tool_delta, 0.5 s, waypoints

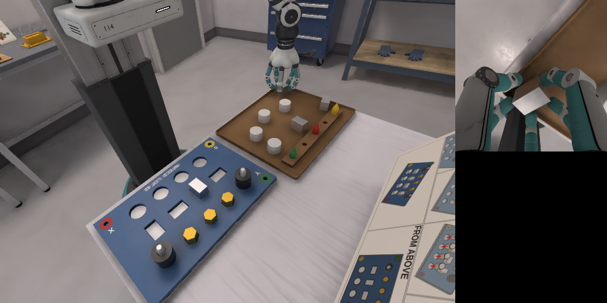R 173 481 819, 0 100 0, -81 0 -58, 50, tips 0 -33 147, 31 -10 146, 19 27 147, -19 27 147, -31 -10 146. Camera 513, -6 71 70, 100 8 0

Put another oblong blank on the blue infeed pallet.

R500500500500500500482t500511500i498501500m495493500r505493500l502501500
